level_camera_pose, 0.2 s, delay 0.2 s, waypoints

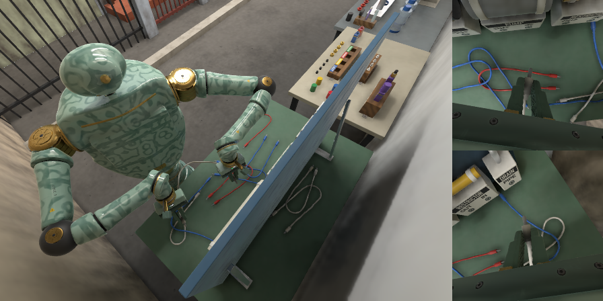R -227 850 198, 23 91 -36, -86 1 -51, 13. L -16 853 368, 10 98 -15, -85 1 -52, 13. Base. Camera 1859, -5 86 51, 100 6 0
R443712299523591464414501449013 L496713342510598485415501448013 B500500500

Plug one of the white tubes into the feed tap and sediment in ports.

R444712300522591464414501449000 L496713342510598485415500448000 B491543520
